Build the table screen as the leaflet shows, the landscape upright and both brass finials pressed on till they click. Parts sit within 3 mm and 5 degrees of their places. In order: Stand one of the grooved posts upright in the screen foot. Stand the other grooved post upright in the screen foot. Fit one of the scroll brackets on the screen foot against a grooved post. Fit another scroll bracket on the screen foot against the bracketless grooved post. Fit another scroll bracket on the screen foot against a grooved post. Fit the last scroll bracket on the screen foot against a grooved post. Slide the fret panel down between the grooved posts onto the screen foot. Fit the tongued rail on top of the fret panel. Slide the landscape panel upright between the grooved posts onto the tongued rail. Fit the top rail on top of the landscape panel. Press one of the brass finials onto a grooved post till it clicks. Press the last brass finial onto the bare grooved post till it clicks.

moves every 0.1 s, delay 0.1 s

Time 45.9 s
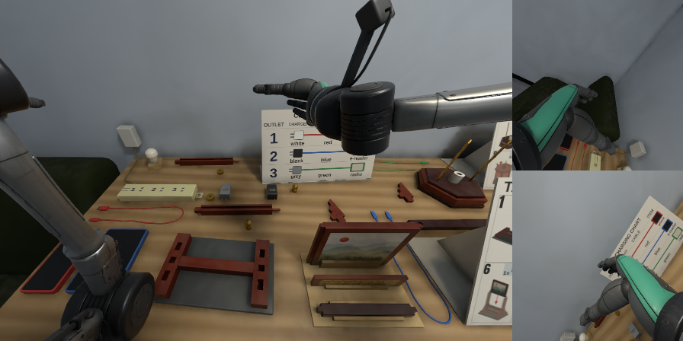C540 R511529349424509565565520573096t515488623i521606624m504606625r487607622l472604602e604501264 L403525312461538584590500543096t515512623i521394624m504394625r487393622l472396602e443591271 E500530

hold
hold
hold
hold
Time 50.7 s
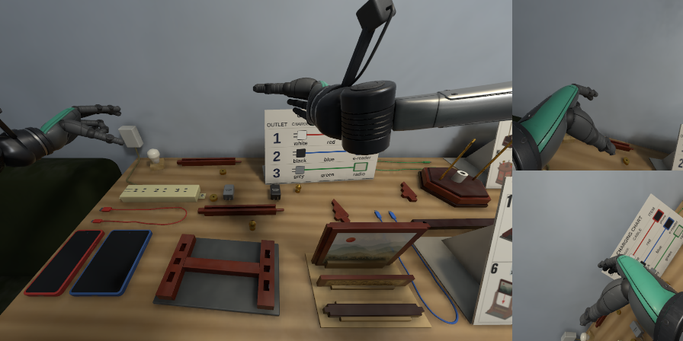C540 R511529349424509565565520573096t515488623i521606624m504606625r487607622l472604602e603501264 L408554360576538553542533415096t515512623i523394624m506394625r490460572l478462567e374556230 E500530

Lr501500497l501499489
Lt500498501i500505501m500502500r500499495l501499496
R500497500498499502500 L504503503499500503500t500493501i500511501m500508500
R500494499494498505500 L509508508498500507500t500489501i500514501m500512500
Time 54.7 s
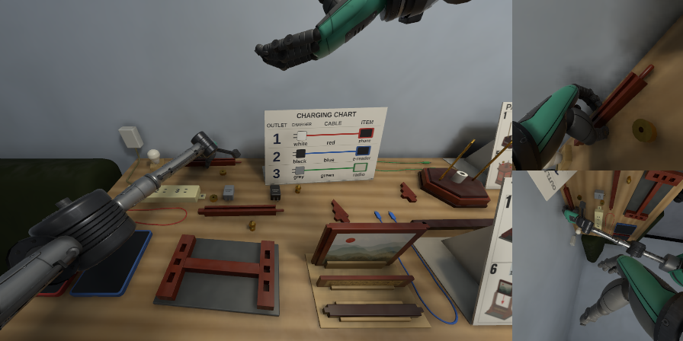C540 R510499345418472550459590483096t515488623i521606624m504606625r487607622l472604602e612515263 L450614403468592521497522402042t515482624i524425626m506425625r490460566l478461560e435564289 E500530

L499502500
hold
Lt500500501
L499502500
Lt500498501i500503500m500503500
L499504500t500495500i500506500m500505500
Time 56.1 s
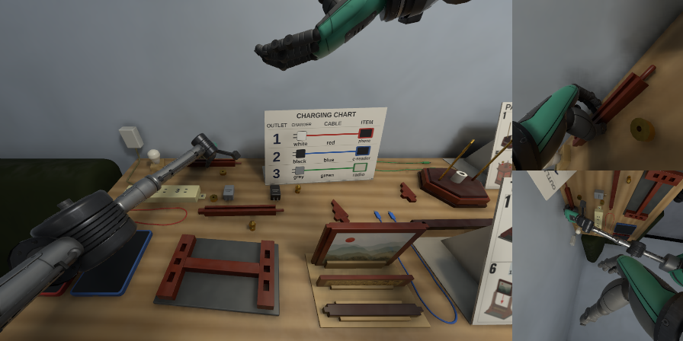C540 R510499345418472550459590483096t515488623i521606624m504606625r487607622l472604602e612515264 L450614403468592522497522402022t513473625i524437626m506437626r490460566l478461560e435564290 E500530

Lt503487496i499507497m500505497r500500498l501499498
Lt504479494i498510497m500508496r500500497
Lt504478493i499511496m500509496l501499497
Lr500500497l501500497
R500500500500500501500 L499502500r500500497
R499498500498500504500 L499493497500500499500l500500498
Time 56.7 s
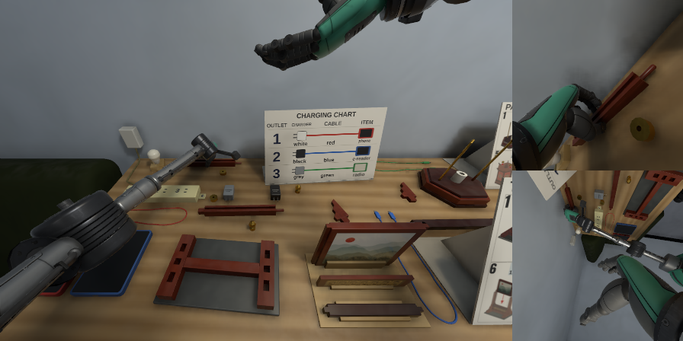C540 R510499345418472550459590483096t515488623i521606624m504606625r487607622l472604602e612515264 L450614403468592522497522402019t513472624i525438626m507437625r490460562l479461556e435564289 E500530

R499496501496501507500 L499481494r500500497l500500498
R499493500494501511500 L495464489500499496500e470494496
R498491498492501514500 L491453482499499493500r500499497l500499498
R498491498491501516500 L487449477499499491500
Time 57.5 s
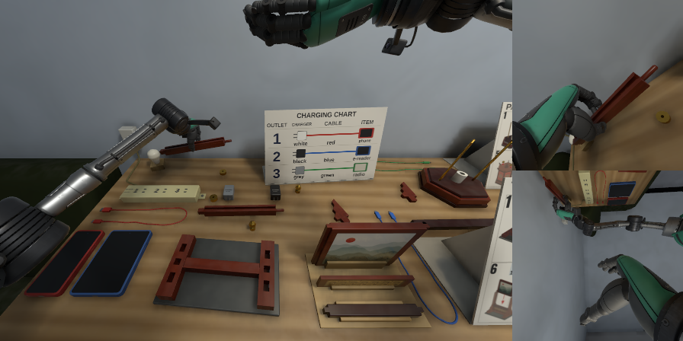C540 R509492345435455562428561468096t515488623i521606624m504606625r487607622l472604602e613521264 L442582387489597520505520402019t514472624i525438625m507437625r490458557l478459551e409560281 E500530

R498494499490502516500e502510501 L479458467498498485500r499499499
R497495499490502516500 L477463463498498483500
R497496499490502515500 L475467460498498482500
R498497499490502515500 L475473459498498482500e465494465
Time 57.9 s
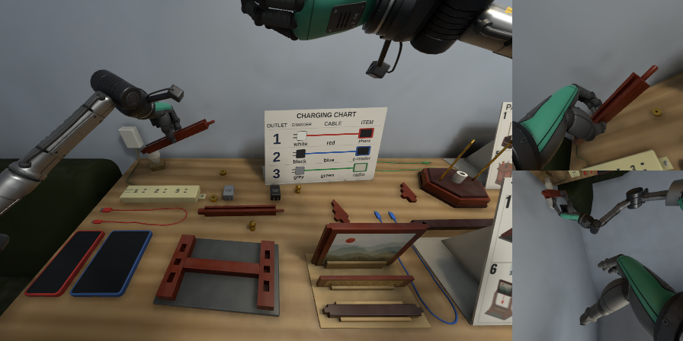C540 R509490346448452571415537463096t515488623i521606624m504606625r487607622l472604602e614526265 L434567372511598518513517402019t514472624i525438625m507437625r489458556l478459551e394559270 E500530

R497497499489503515500 L475477459498497481500
R497499499489503514500 L474481459498497481500
R497500499489503514500 L474486458498498481500
R497501499489503514500 L475490459498498481500
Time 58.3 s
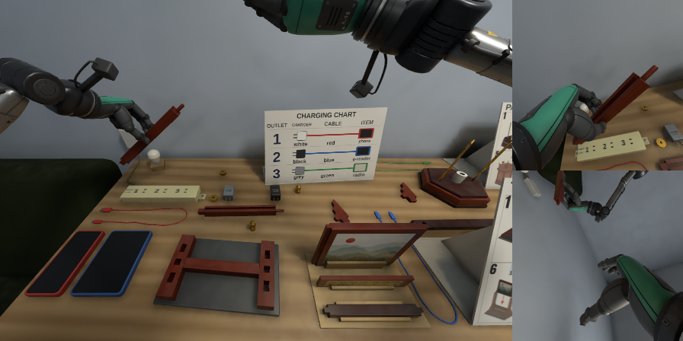C540 R508490346462455581408511463096t515488623i521606624m504606625r487607622l472604602e613532267 L424559355536591518521511403019t514472624i525438625m507437625r489458556l478459551e380556252 E500530

R497501499489502513500 L476494461498498482500
R498502499489502511500 L481496467499499485500e479444442
R499503499490503510500 L489498475499500489500e490420451
R499503499491503510500 L492499480499499491500e501426464
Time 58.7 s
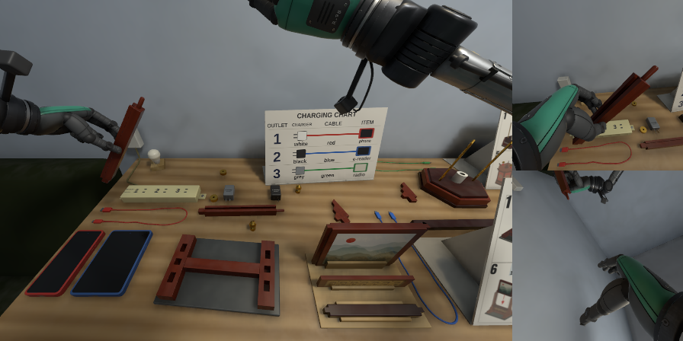C540 R508491346472463589406489466096t515488623i521606624m504606625r487607622l472604602e612538269 L417557341555582517524504403019t514472624i525438625m507437625r489458556l478459551e372533228 E500530

R499506500489503511500 L490499484499498492500e505455473
R498507500488503511500 L489499488500498493500e504478480
R496511500487503512500 L492501492499499495500e502492490
R496511500486504512500 Le501496497
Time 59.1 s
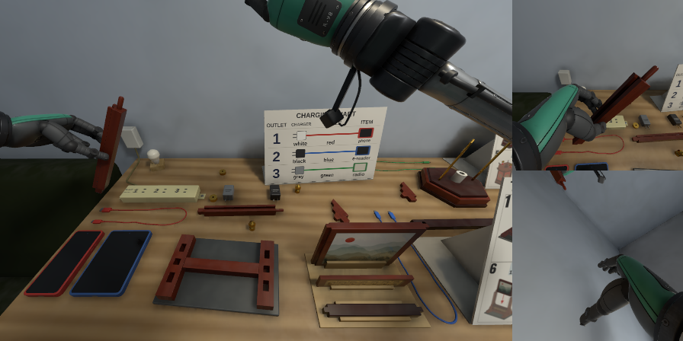C540 R507495346482476595409468474096t515488623i521606624m504606625r487607622l472604602e609545272 L413557335562576518527501404019t514472624i525438625m507437625r489458556l478459551e374520219 E500530

R498513500486504512500
R499514500486504511500
R499516500486504511500
R498517500486504511500
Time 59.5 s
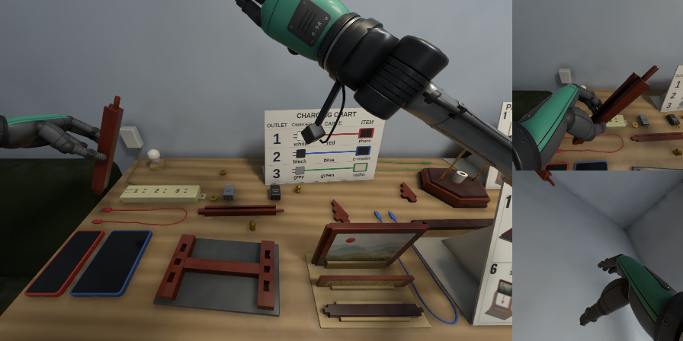C540 R507502347490495599415449489096t515488623i521606624m504606625r487607622l472604602e605551274 L413557335562576518526501404019t513472624i525438625m507437625r489458556l478459551e374520219 E500530

R498518500485505511500
R498519500485505510500
R498520501485504510500e491509505
R499521501485504510500e491509505
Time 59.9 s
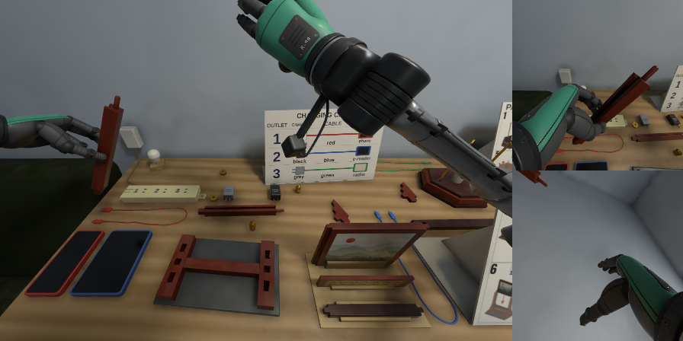C540 R506511347495516599424435507096t515488623i521606624m504606625r487607622l472604602e600557277 L413557335562576518526501404019t513472624i525438625m507437625r489458556l478459551e374520219 E500530

R499522501485505510500e490510504
R499523501485505510500
R499523501485505510500
R499525501484504509500
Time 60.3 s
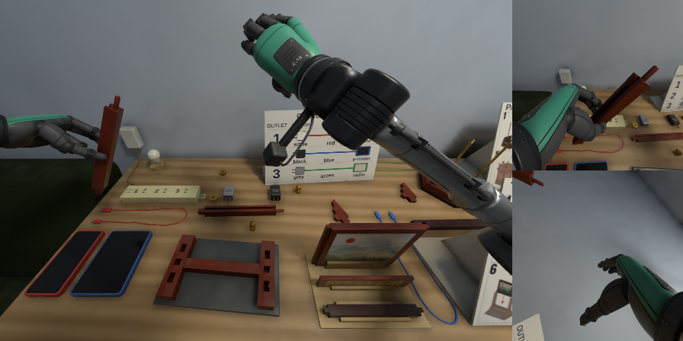C540 R506523347498537593436428528096t515488623i521606624m504606625r487607622l472604602e596562278 L413557335562576518526501404019t513472624i525438625m507437625r489458556l478459551e374520219 E500530

R499521501486504508500
R500517501489503507500
R500512501492502505500
R500509501494502503500
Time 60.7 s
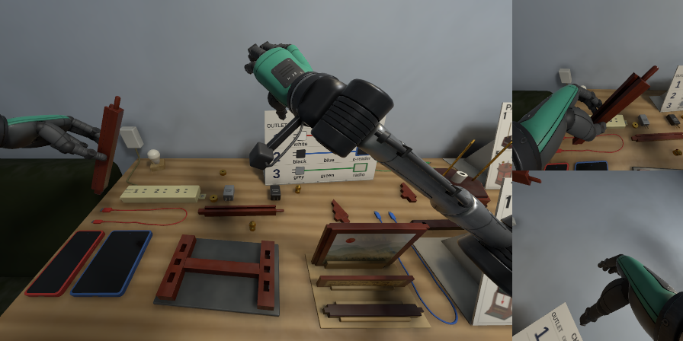C540 R506531347497553585445428543096t515488623i521606624m504606625r487607622l472604602e593565278 L413557335562576518526501404019t513472624i525438625m507437625r489458556l478459551e374520219 E500530

R500504500
hold
R500500499500500500500
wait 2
R500499500r500499500
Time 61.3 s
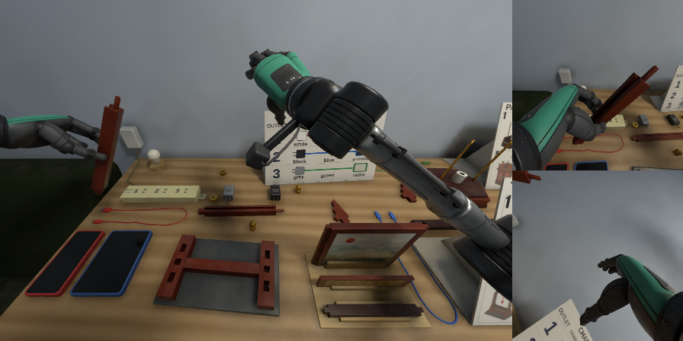C540 R506533347498555584446429545096t515488623i521606624m504606625r487607622l472604602e592566279 L413557335562576518526501404019t513472624i525438625m507437625r489458556l478459551e374520219 E500530

Ri501500500m501500500r500482501l500495503
Ri502500500r501452490l503467506
Rm502500500r502437461l507440489 Lt505479494i497511497r500499500
Ri502500500r502455449l507442460
Rl502469454
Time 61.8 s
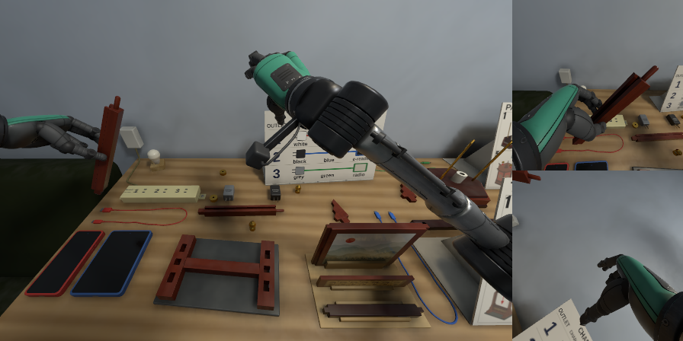C540 R506532347498555584446429545096t515488623i523606624m506606625r489542587l478545592e592566279 L413557335562576518526501404019t514472624i524438626m507437625r490457556l478459551e374520219 E500530

Rr501498480l501494469
Rl500501491
Rr500500495l500501497
Rr500500498l501500498 B494503500
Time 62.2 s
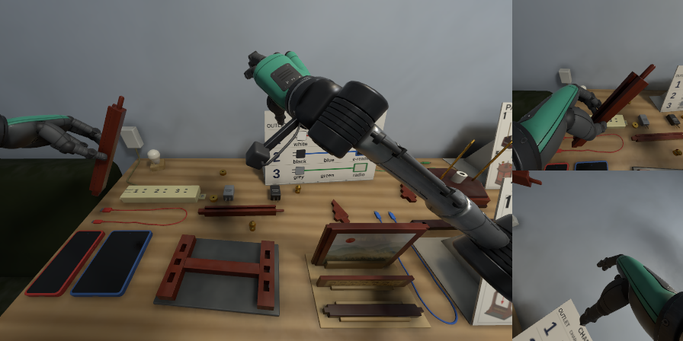C540 R506532347498555584446429545096t515488623i524605624m506606625r490540568l478538562e592566279 L413557335562576518526501404019t515471624i523437626m507437625r490457556l478459551e374520219 E500530

Lt502479493i499512496m499508497 B483508500
Rl501500499 B471513500
B461517500
B455520500
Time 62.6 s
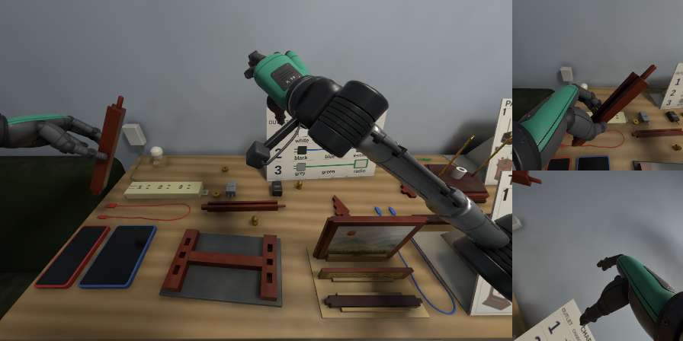C540 R506533347497555583446429545096t515488623i524605624m506606625r490540566l479539560e592566278 L413557335562576517526500404019t514471624i524438626m506437625r490457556l478459551e373520219 E500530

B453521500
B456520499
B463517499
B473512500
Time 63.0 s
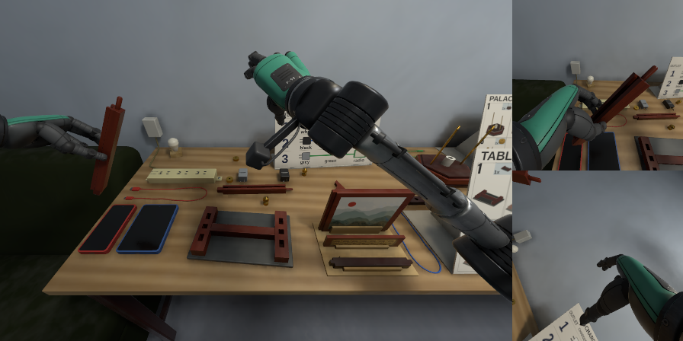C539 R506532348498555584446429545096t515488623i524605624m506606625r490540566l479539560e592566280 L413557335562576518527501404019t514471624i524438626m506437625r490457556l478459551e374520220 E500530

B485506500
hold
hold
hold
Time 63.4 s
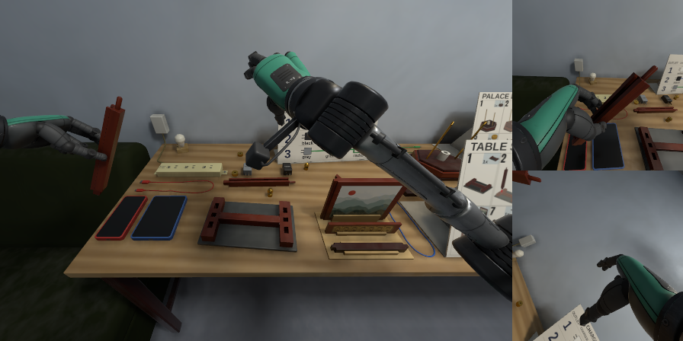C539 R506532347498555584446429545096t515488623i524605624m506606625r490540566l479539560e592566279 L413557335562576518527501404019t514471624i524438626m506437625r490457556l478459551e374520220 E500530

hold
hold
hold
hold
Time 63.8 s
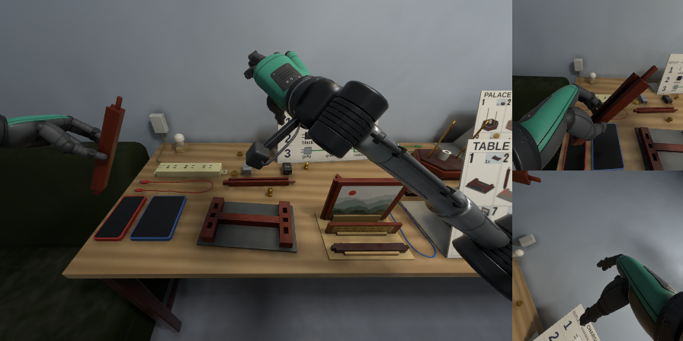C539 R506532348498555584446429545096t515488623i524605624m506606625r490540566l479539560e592566279 L413557335562576518526501404019t514471624i524438626m506437625r490457556l478459551e374520220 E500530

R501501502i500498501
R500507503497501502500t500506501i500491501m500494500
R499514505493502504500t500511501i500486501m500488500 Lt502480494
R499523509489503505500t500511501i500488500m500488500
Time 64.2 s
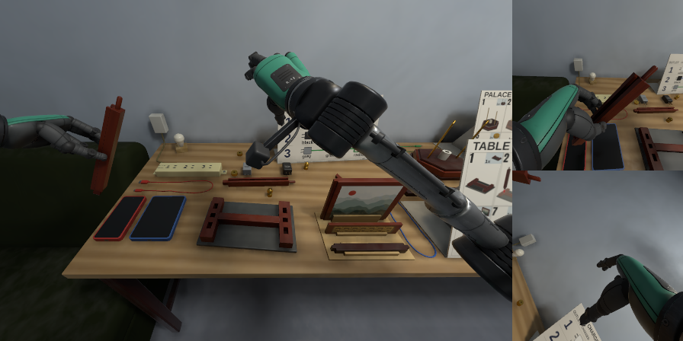C540 R505536349497559581449429549090t515493624i524596626m506601625r490540566l479539560e591567279 L413557335562576518526501404019t514471624i524438626m506437625r490457556l478459551e374520219 E500530

R500531514486504507500t500513500i500490499m500488500
R500534515485505508500t500513500i500489500m500488500
R500534515485505508500t500513500i500490500m500488500
R500534515484505508500t500506500i500494500m500494500
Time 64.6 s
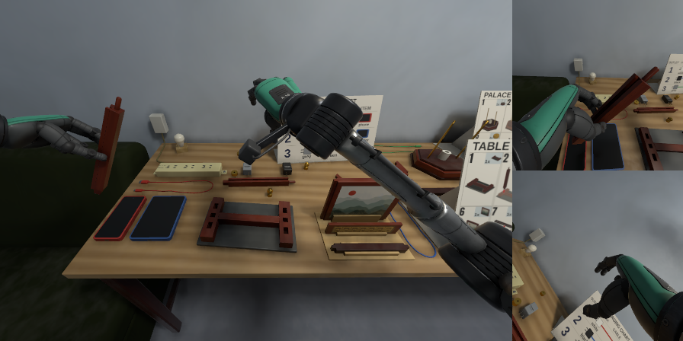C540 R505548353495572569459436565063t515507624i524584625m506587625r490540566l479539560e587572278 L413557335562576518526501404019t513471624i524438626m506437625r490457556l478459551e374520219 E500530

R500534515484505508500t500504500i500497500m500495500e491507500
R500533515485505508500t500502500m500499500e491506501
R500534515485505507500t500511499i499494500m500495499r500500498l500500498e490507500
R500535515484505507500t500499500i500499500m500499500r500500499l500500499e489507500
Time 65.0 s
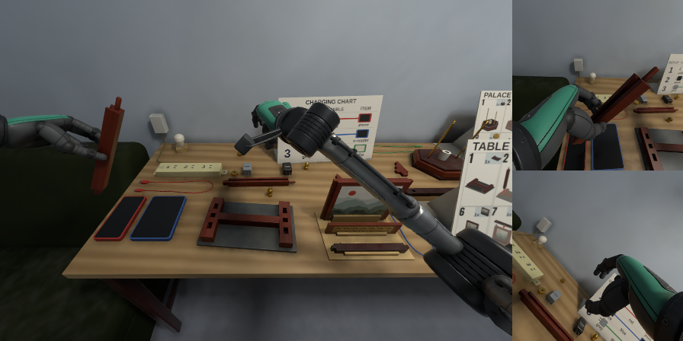C540 R505564359490586551471449581052t515513624i524579625m506581625r490540566l479539560e583575278 L413557335562576518527501404019t513471624i524438626m506437625r490457556l478459551e374520219 E500530

R500534515485505508500t500507499i500496499m500495499r500500499l500500499e489506500
R500535515485505508500t500497500i500503500m500500501r500500501l500500501e489507501
R501535516485505508500t500498500e489506501
R501534516485505508500
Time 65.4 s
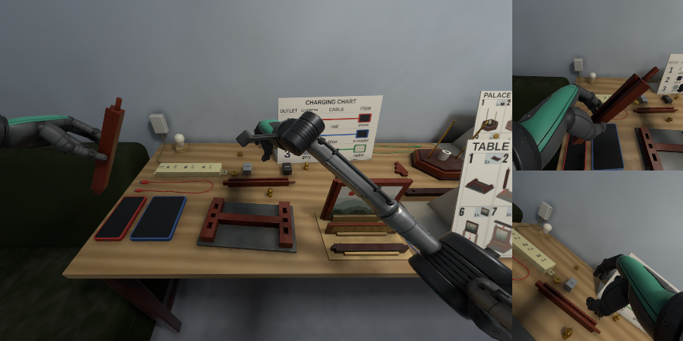C540 R504580365483594530482467593045t515517624i523577625m506578625r490540565l479539559e578578279 L413557335562576518527501404019t513471624i524438626m506437625r490457556l478459551e374520219 E500530

R501534516485505508500
R500535515485505508500
R500534515486505508500
R501527513489504506500
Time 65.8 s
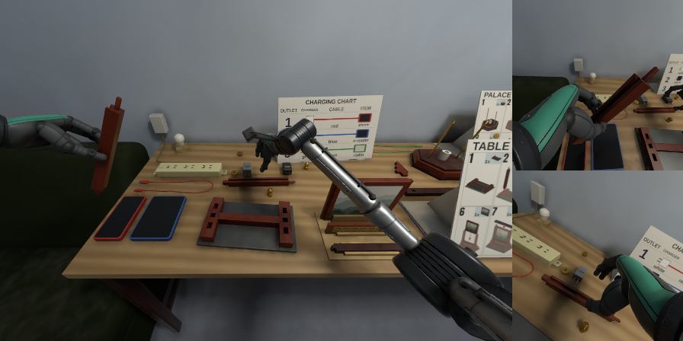C540 R504597371472596508493490599050t515514624i523579625m506579626r490540566l479539560e571579280 L413557335562576518527501404019t513471624i524438626m506437625r490457556l478459551e374520219 E500530

R501519509492503504500
R501512505495502503500
R501506503497501502500
R500502501
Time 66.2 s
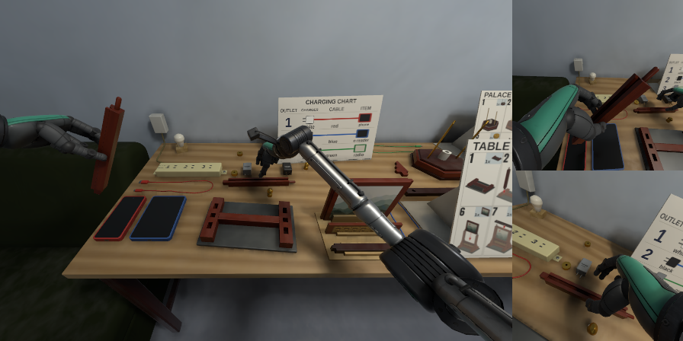C540 R504604373467595500496499600050t515514624i523579625m506579626r490540566l479539560e568579281 L413557335562576518527501404019t513471624i524438626m506437625r490457556l478459551e374520219 E500530

hold
hold
R500500500
hold
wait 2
